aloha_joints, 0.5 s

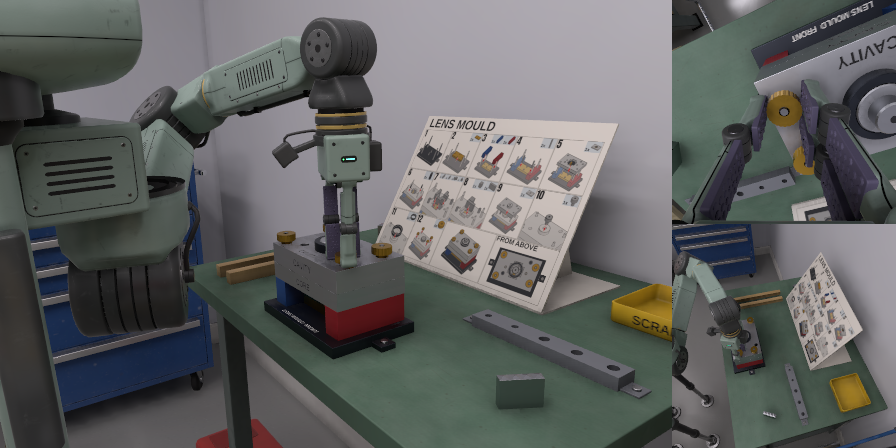R joints -66 111 51 133 48 101 128, 481 -46 982, 0 0 -100, 43 90 0, 26. Torso joints 568. Base. Camera 76 -605 1188, 56 79 -24, 81 -58 -4
[-1.154, 1.930, 0.892, 2.314, 0.833, 1.766, 2.227, 0.22, 0.568, 0.000, 0.000, 0.000]

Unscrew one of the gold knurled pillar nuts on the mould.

[-1.216, 2.000, 0.907, 2.316, 0.808, 1.704, 1.147, 0.14, 0.569, 0.000, 0.000, 0.000]
